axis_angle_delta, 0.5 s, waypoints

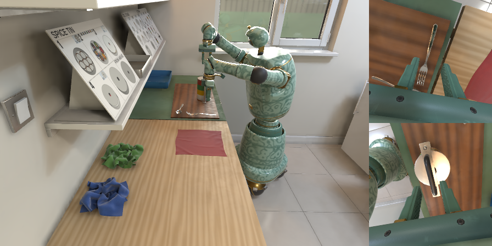R 517 -68 286, 0 0 -100, 98 -20 0, 34. L 571 197 134, 0 -1 -100, 18 98 -1, 40. Base. Camera 984 1498 676, -18 -86 -47, -98 19 2

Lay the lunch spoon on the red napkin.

right position: 0.1 -0.1 0.1; rotation: 0.99 -0.11 0.07 0.5
left position: 0.0 0.0 0.0
base: 0.0 0.0 0.0
